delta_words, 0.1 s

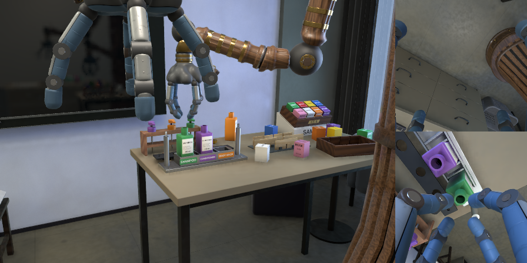R -47 217 1170, 0 100 0, -77 0 -64, 38, tips 0 -29 179, 29 0 179, 0 29 178, -29 0 179. L -86 59 467, 0 100 0, -25 0 97, 195, tips 0 110 179, 110 0 179, 0 -110 179, -110 0 179. Base. Camera 418, 0 24 97, 100 0 0

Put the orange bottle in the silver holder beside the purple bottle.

R away 1 tipaway 0 open 1t500500500i500500500m500500500r500500500 L right 0 B500500500
